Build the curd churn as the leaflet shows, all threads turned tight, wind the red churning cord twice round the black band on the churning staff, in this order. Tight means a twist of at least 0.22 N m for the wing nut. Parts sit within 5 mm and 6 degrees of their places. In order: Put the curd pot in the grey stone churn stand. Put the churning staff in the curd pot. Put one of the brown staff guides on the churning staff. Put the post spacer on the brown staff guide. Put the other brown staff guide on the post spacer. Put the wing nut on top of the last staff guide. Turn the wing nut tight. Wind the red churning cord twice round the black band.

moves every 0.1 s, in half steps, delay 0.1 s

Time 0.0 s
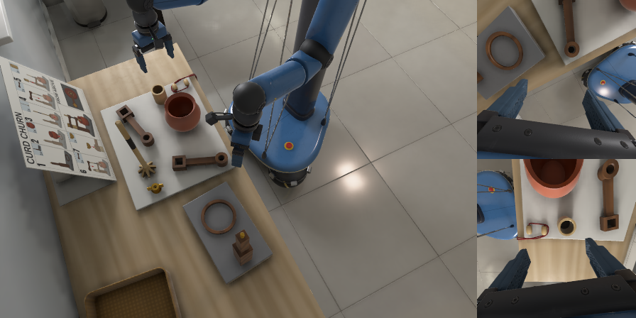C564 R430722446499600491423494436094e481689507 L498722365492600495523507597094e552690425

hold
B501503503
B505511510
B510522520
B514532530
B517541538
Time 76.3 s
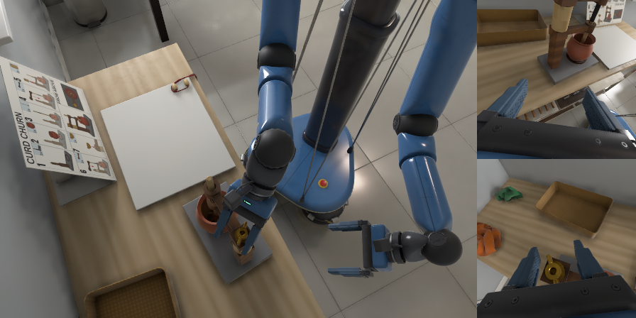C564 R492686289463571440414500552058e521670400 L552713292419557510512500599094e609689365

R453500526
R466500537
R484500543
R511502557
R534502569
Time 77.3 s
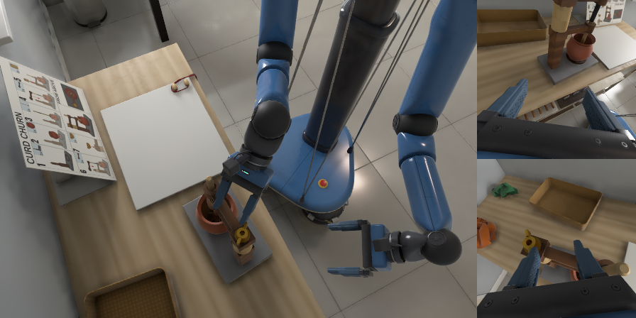C564 R494686305463571440414500552057e522679412 L552713292419557510512500599094e609689365

R518502460
R489502443
R464502432
R457502450
R458500478
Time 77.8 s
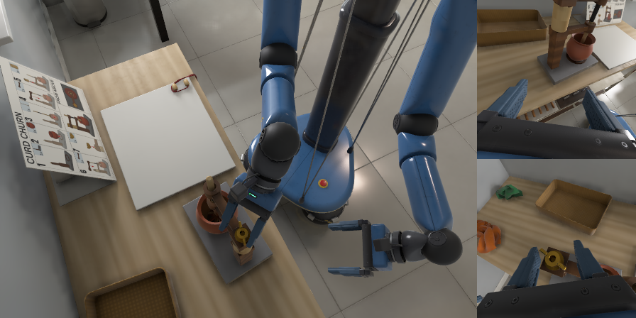C564 R495687292463571440414499552058e522671402 L552713292419557510512500599094e609689365

R455500508
R451500529
R464498539
R484498545
R513502557
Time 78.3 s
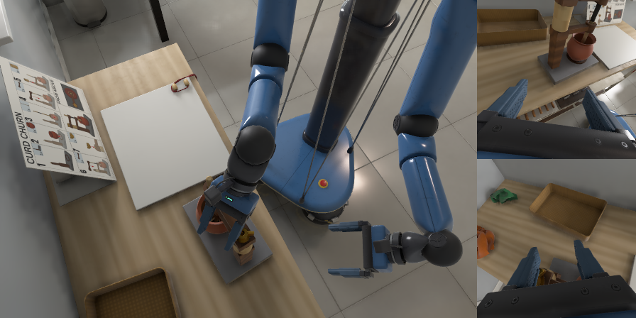C564 R484687293464571440414500551058e517672403 L552713292419557510512500599094e609689365

R534504566
R544504548
R544500522
R547500494
R549500474
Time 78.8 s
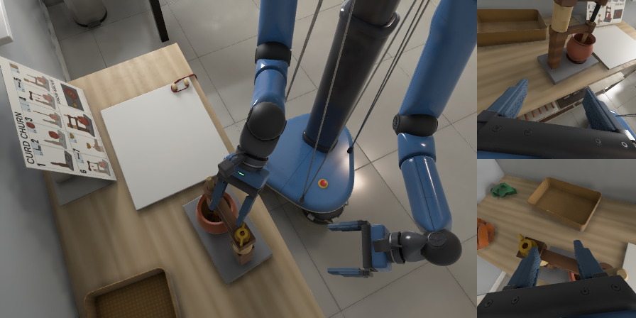C564 R491687306463571440414500552058e521680413 L552713292419557510512500599094e609689365

R536502463
R516502457
R489502443
R466504434
R456504452
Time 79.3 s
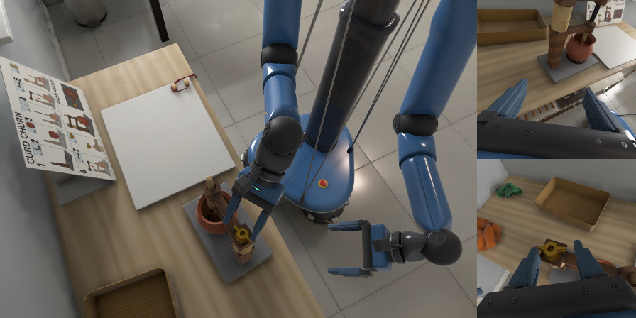C564 R497687296463571440414499552058e523674405 L552713292419557510512500599094e609689365

R456500480
R453498508
R453498528
R466498537
R484500543
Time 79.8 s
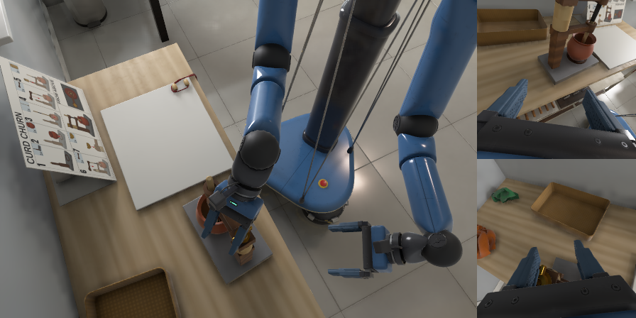C564 R485688291464571440414500551059e518671402 L552713292419557510512500599094e609689365

R511502557
R534504567
R543504552
R542502522
R545500492
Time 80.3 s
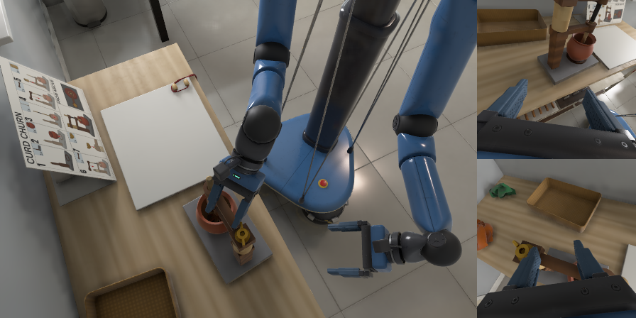C564 R489688305463571439414500552058e520680413 L552713292419557510512500599094e609689365

R549500474
R537500465
R520502460
R496504453
R482504452
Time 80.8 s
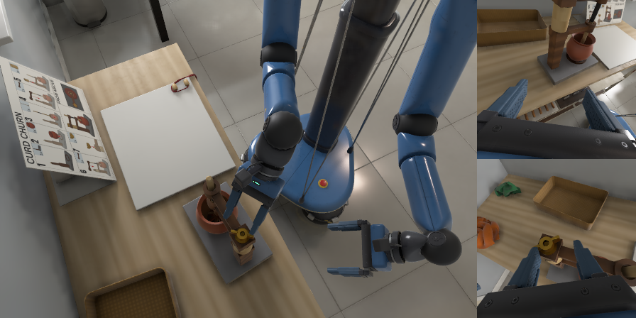C564 R498688300463571440415500552057e524677409 L552713292419557510512500599094e609689365

R493504469
R509504487
R510500497
hold
hold
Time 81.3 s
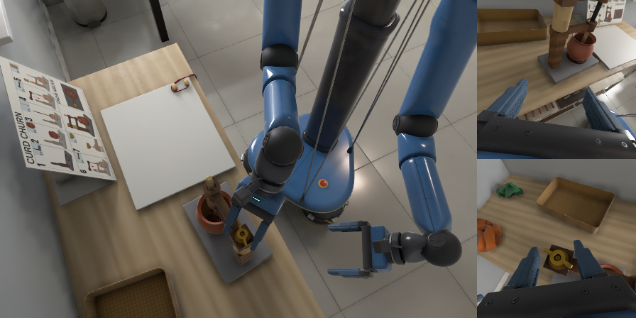C564 R498689292463571440414500551058e524673404 L552713292419557510512500599094e609689365

R502498504500500500460
R500500502500500500460
R498500498500500500460
R498500498500500500460
R502500500498500500490
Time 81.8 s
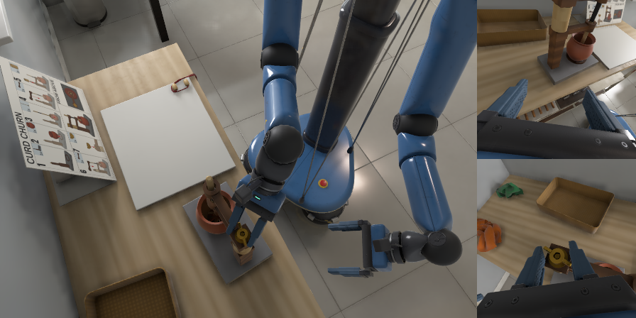C564 R498688293463571440414499552035e524673404 L552713292419557510512500599094e609689365

R502500500500500500476
hold
hold
R500500500500508500500
R500500502500524500500
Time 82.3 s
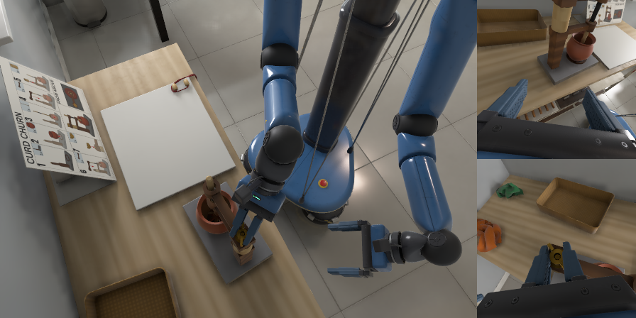C564 R498688293463571440414499552024e524673404 L552713292419557510512500599094e609689365

R498500502500536500500
R498500502500538500500
R500500502500538500500
R500500502500540500500
R500500502500540500500
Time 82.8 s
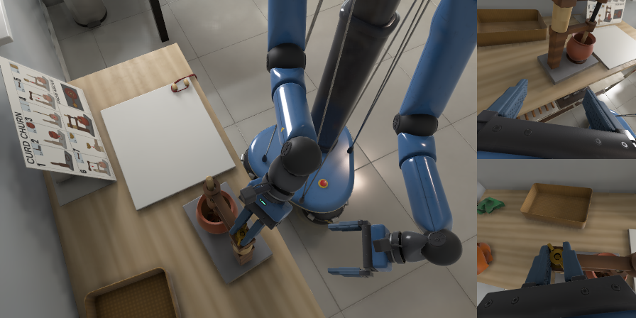C564 R497688294447571453433499574024e527668398 L552713292419557510512500599094e609689365

R500504504500542498500
R500508504502540498500
R500512502502534498500
R500516502500528496500
R500518502500522496500
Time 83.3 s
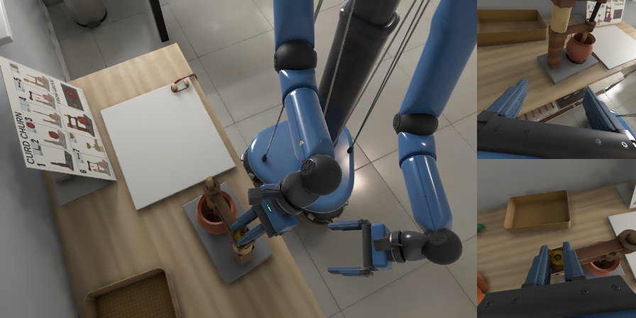C564 R497686294434570471459499591023e531657389 L552713292419557510512500599094e609689365

R500520502502516496500
R500520500502510496500
hold
hold
R498502496500500500500
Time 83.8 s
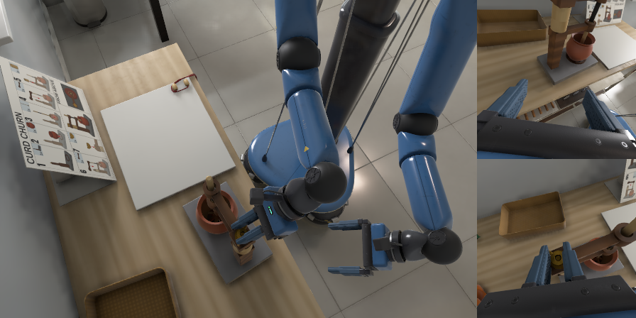C564 R497686294432570477468501595023e532653387 L552713293419557510512500599094e609689365

hold
hold
hold
R500500498500500500500
hold
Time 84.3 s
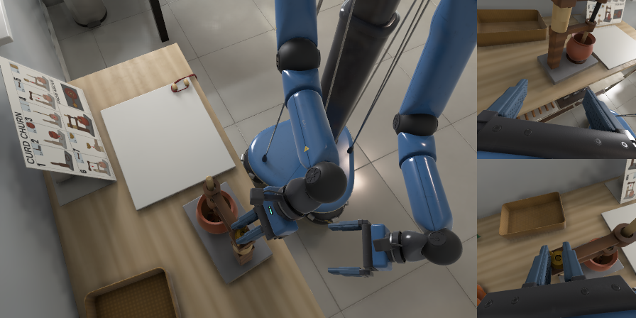C564 R497686294432569477468500595023e532654387 L552713292419557510512500599094e609689365

hold
hold
R500500500500500500500
hold
hold
hold
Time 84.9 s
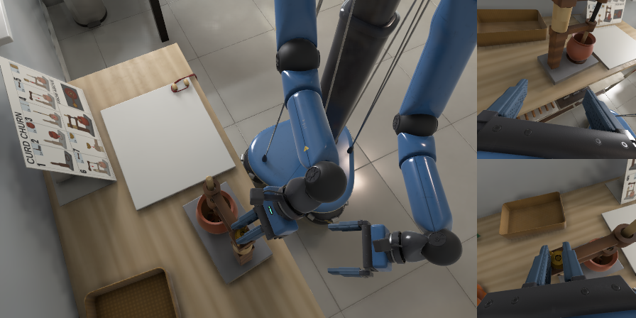C564 R497686294432569476467500594023e532654387 L552713292419557510512500599094e609689365

R500510500500500498521
R502520500
R502522500502500496500
hold
hold
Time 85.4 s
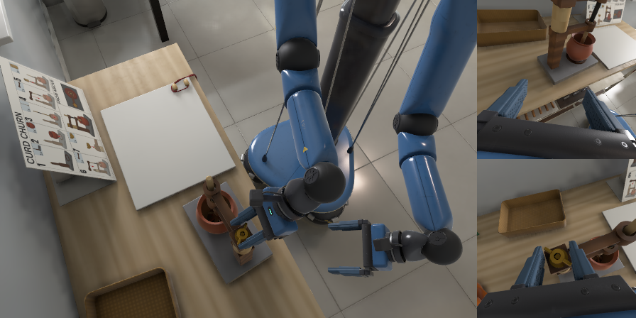C564 R497688295433571477467500594044e531654387 L552713292419557510512500599094e609689365

hold
hold
hold
hold
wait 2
R498484500
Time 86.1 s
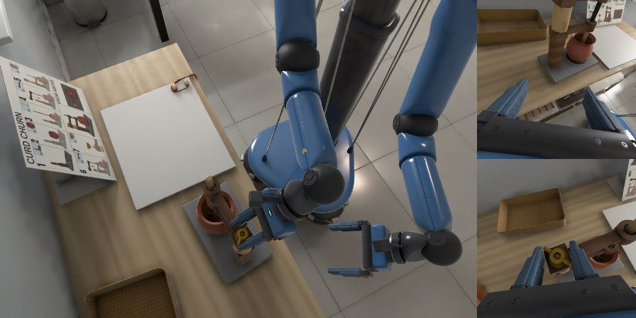C564 R497688294433571477467500594044e531654387 L552713292419557510512500599094e609689365

R500468502
R508450519500498498500
R514442542502496496500
R508462567503490492500
R498490586505484486500
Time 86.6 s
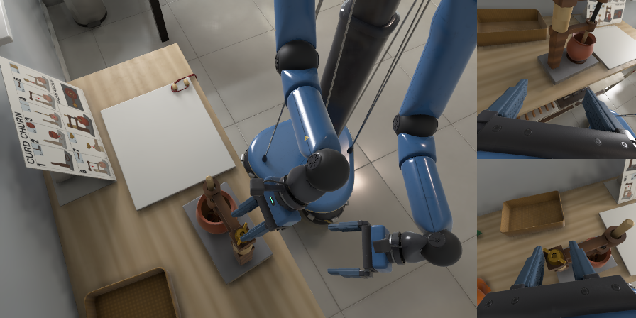C564 R498678298435572476465500594044e532658390 L552713292419557510512500599094e609689365

R483512597507484485500
R469526597509484485500
R461536593509486485500
R455540590509490487497
R453542588509496489500
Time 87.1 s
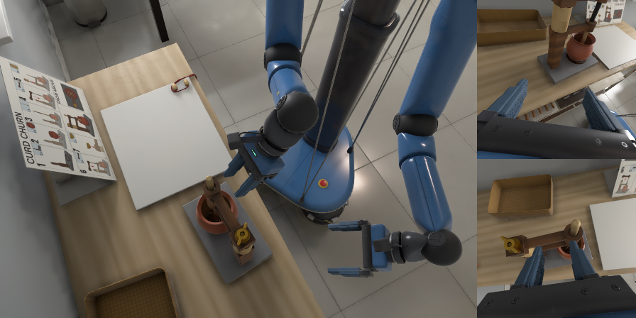C564 R493682323450582472451500587044e525676408 L552713292419557510512500599094e609689365

R451542588507500489500
R447542587507504489500
R446540587507508491496
R444540585505512490500
R444542583505516490500
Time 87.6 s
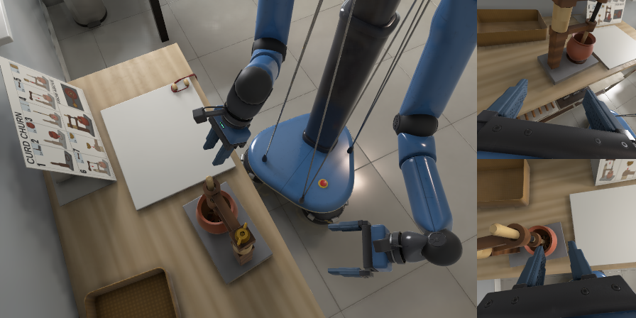C564 R479693348459588477452500588040e518686425 L552713292419557510512500599094e609689365

R446542583505520492500
R446540583505524492500
R446540585505530492497
R446540587503534492500
R447540587503536494500
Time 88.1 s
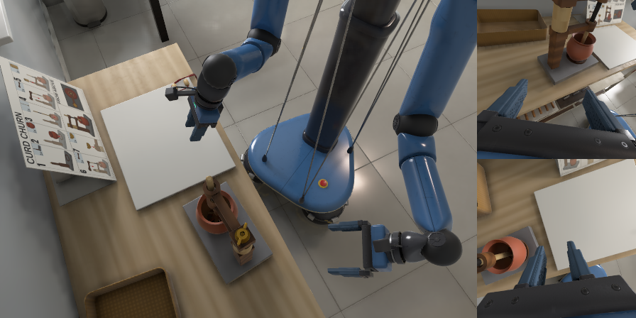C564 R464705371463592489471500596037e515691440 L552713292419557510512500599094e609689365

R449540588503540494500 L500500502500500500496
R455542588501544492500 L489498507500498502500
R459542591501546492497 L477496514501494508486
R463542593501548494500 L455496526501488514500
R467544593499550492500 L436494540500482522476
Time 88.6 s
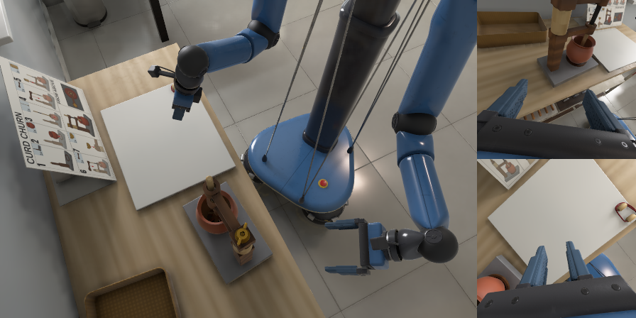C564 R450716396469595503511500599034e516693450 L549713293417555509510500599091e609689367

R473546594497552492500 L423490549502478526500
R481548597497554492497 L417490550501476530488
R489548595495554491500 L415490550497476532500
R497550592495552491500 L415492550497474530488
R503552591493548491500 L417492548495474530500
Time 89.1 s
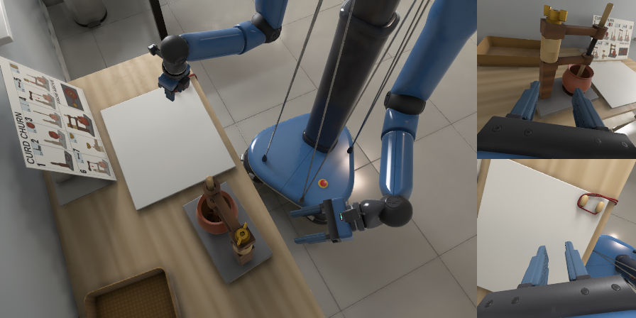C564 R444730422482598512558500582031e519694457 L528711306406533491490500600056e609694387

R510552589493546491497 L419490549493476531490
R516550586491542493500 L423492547493476529500
R519548578490536495500 L428494543494478526496
R519538558492526495500 L447496533494482520500
R513524537494516495500 L468498521495488512500
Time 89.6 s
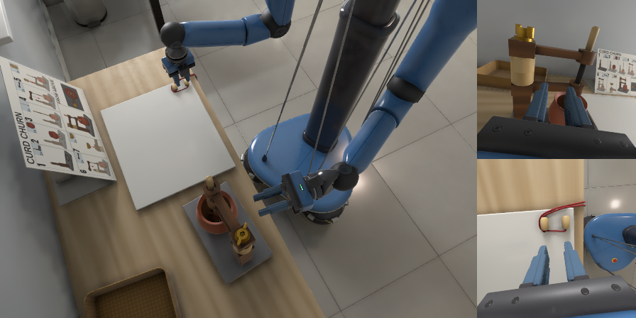C564 R447744446494599509586500551028e526695463 L506708319405506468468500595030e613695398

R506512517 L483500510
L494500501500498502500
R500500500
hold
hold
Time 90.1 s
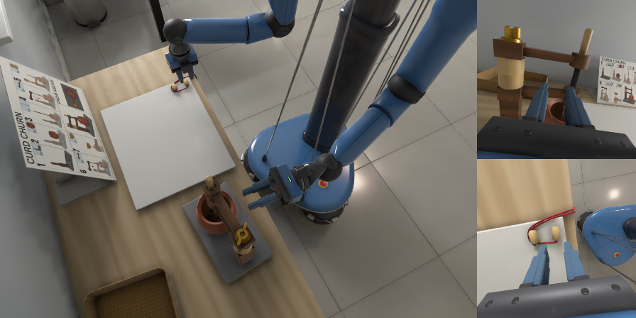C564 R449748451497600506590500544028e529695463 L501708322407500462462500593030e613695398

R497502508500502500500
R495506516
R487516529500502500500
R482528540500504500500
R485538531
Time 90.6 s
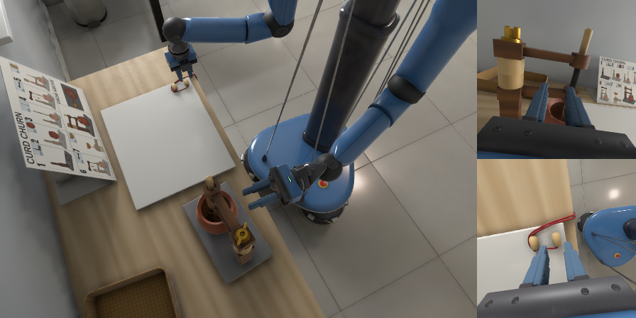C564 R447750455497600506590500543028e528695463 L501708322407500463463500593030e613695398

R493542513
R500538502
R502528500
R500514500
R500504500
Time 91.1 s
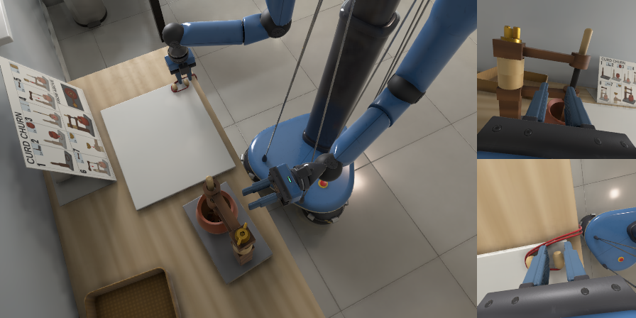C564 R445760459497600506591500542028e526695463 L501708322407500463463500593030e613695398

hold
R500500500500500500472
hold
hold
hold
hold
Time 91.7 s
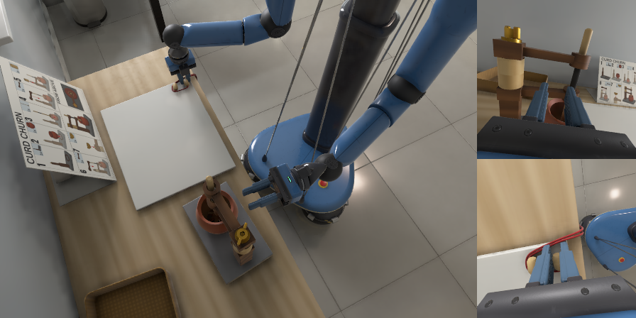C564 R445760459497600506591500542016e526695463 L501708322407500463463500593030e613695398

hold
hold
hold
hold
hold
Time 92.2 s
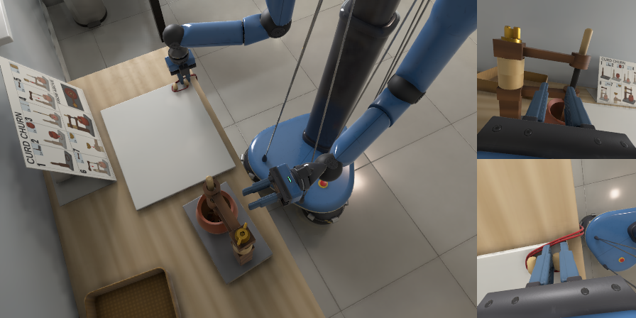C564 R445760459497600506591500542016e526695463 L501708322407500463463500593030e613695398

R502500500
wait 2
R500502498
hold
R500498500
R498486498
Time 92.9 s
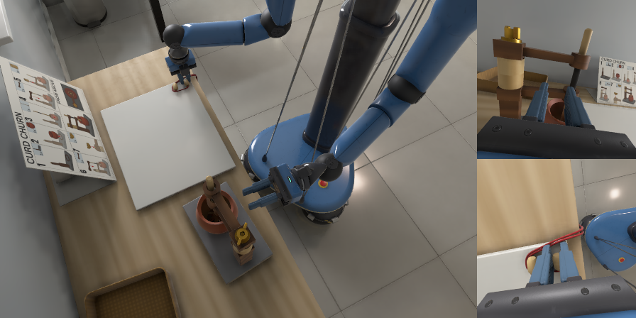C564 R445760459497600507591500542016e526695463 L501708322407500463463500593030e613695398

R491470493498502502500
R474450479491512505500
R459436464485524509500
R456446458477534508500
R460464456469538507500
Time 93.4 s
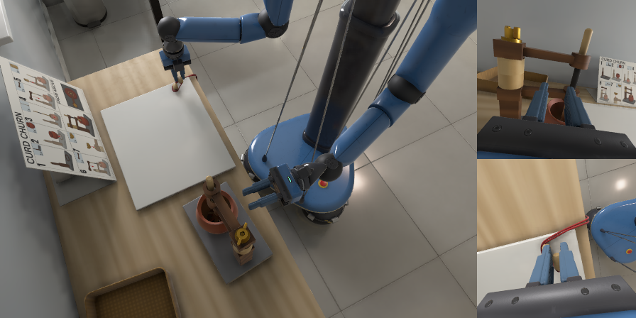C564 R440750454493600501594506533016e523695463 L501708322407500463463500593030e613695398

R460472454466540503500
R464476452464542499500
R467478449465540493500
R469478443465538487500
R472478439465536483500
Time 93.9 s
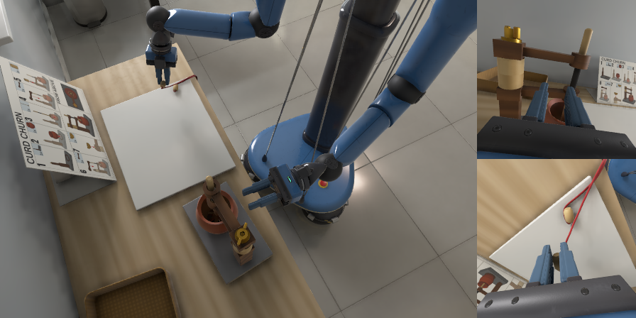C564 R429742441489596473599510492016e516694462 L501708322407500463463500593030e613695398

R476478437466536479500
R478476436466534475500
R480474432469532471500
R487472430471530467500
R491470429473530465500
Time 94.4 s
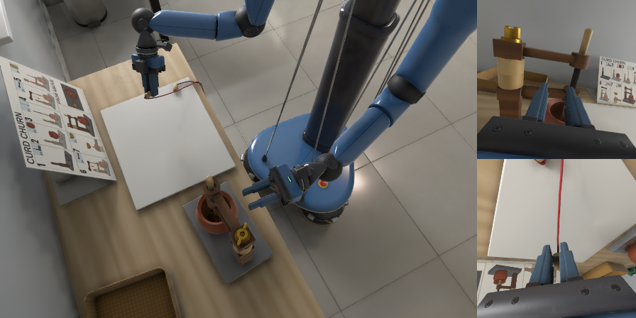C564 R423736423495585448590480460016e505692461 L501708322407500463463500593030e613695398

R497470427476528462500
R501468426478526460500
R507466424480524456500
R511466427480522454500
R515466427482520452500
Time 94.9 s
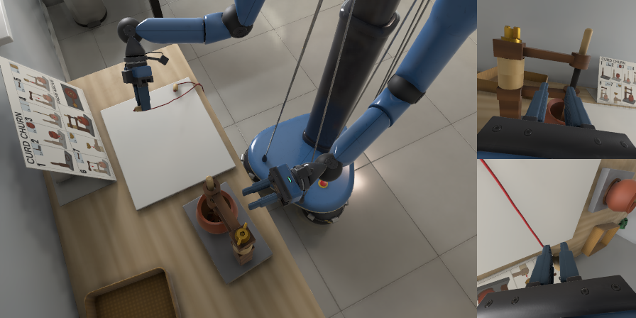C564 R422727402509570430561440448016e496689458 L501708322407500463463500593030e613695398

R519466429486518453500
R525466430489516451500
R529466430491514449500
R533468433493514449500
R532468437495514449500
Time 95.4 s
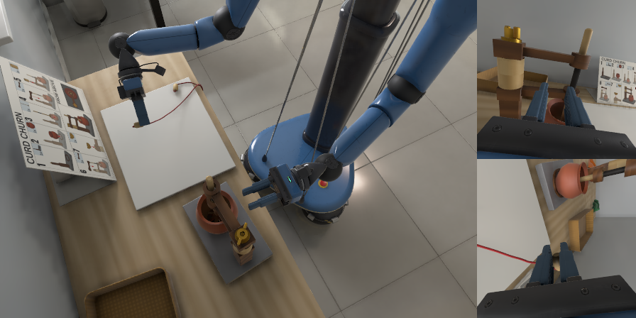C564 R428718382526553419517415450016e490686452 L501708322407500463463500593030e613695398

R534470439497512447500
R536470439499510448500
R538472441501508448500
R538474443503506448500
R540474443503506446500
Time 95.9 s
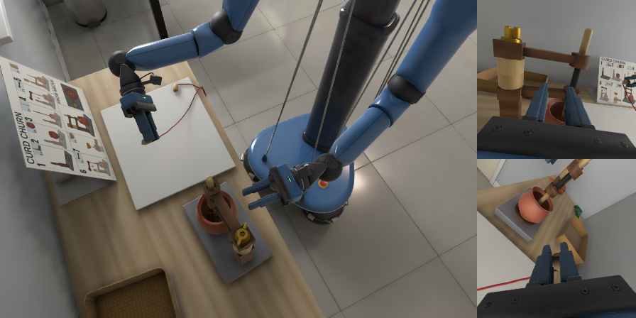C564 R438710365539535415469418452016e488685446 L501708322407500463463500593030e613695398

R540476443505506446500
R539480445507504448500
R539480445509504449500
R539482447509504447500
R537484447509502447500
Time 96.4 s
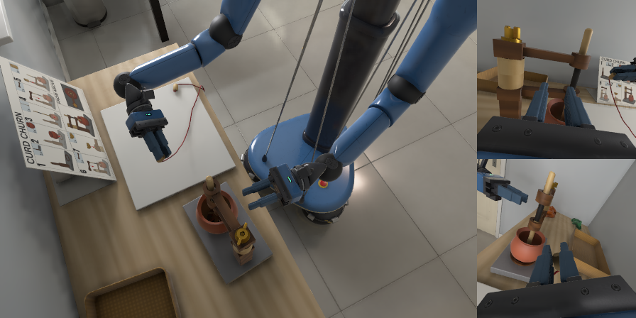C564 R449704349548518414431448450016e488683440 L501708322407500463463500593030e613695398

R537486447511502449500
R537488445513500451500 L498500500
R540492443512500457500 L490498497500502500500
R540494440509500467500 L481498492
R538496439504500480500 L467498485
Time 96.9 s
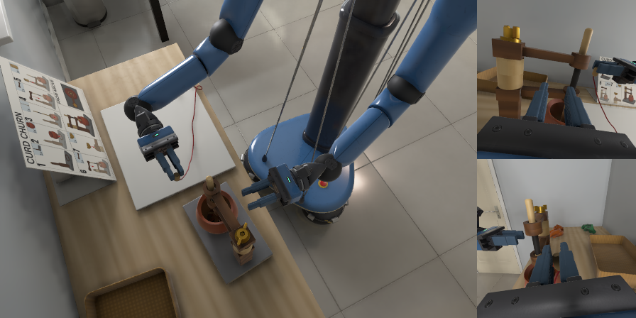C564 R459700334553503415415491447016e489681433 L500708322407500463463500593030e612695397

R536500441 L456498478
R534500443 L450500473
R533500445 L451500471
R535500445 L452500471
R535498445 L456500474
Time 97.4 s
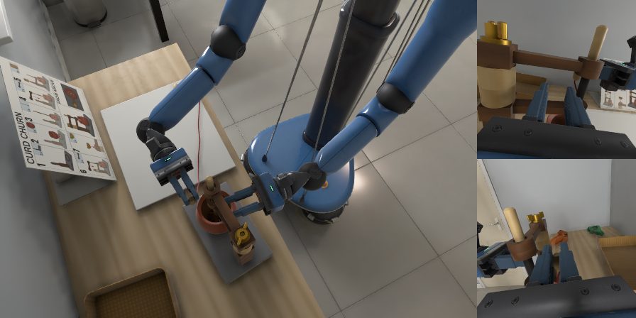C564 R469700317553499415415500447016e490677423 L488708315407500463463500593030e602694389

R528498454 L466500481
R519500470 L477500488
R509500485 L488500495
R504498496
hold
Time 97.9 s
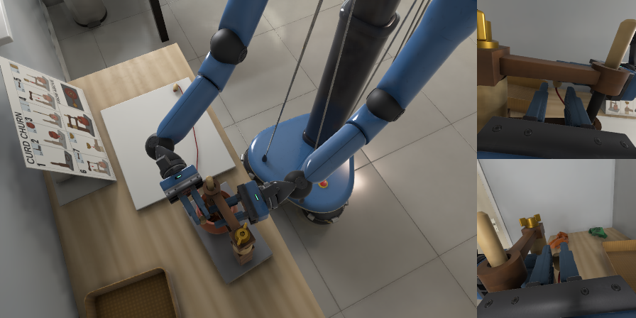C564 R476700306553500415415500447016e491673416 L480708310407500463463500593030e595692382

hold
hold
hold
hold
hold
